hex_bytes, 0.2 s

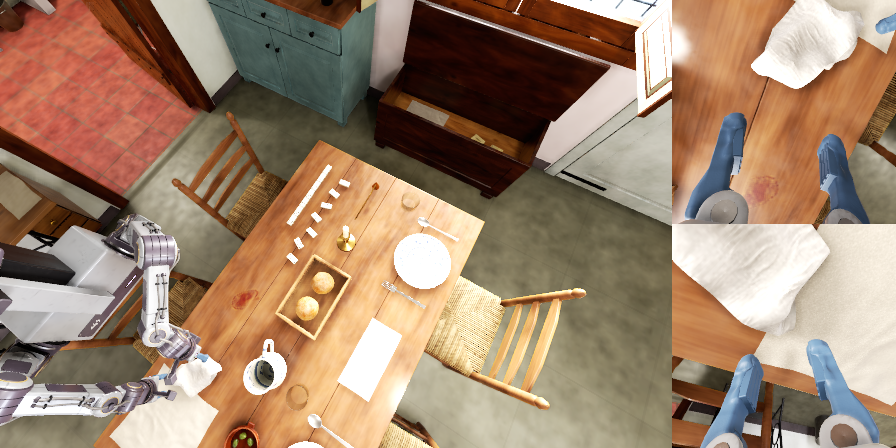R -652 1074 -196, -7 100 -1, 12 0 -99, 37. L -511 994 -87, -10 97 -22, -91 0 42, 59. Base. Camera 1927, -4 94 34, 100 5 0

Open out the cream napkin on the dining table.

8007FF8CF836801AE78BF8008008008008008002D2800800800
